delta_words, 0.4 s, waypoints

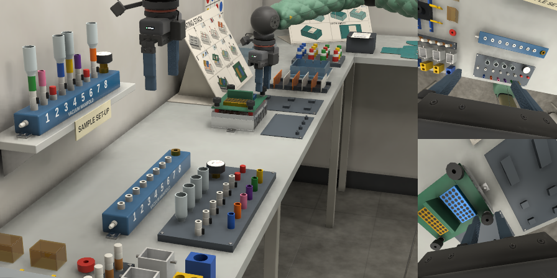R 171 584 2116, 0 100 0, 58 0 81, 34. L -91 349 1339, 0 100 0, 31 0 95, 110. Base. Camera 678, 0 34 94, 100 0 0

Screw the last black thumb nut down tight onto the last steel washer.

R left 1 down 1 ccw 50 L right 0 tipaway 0
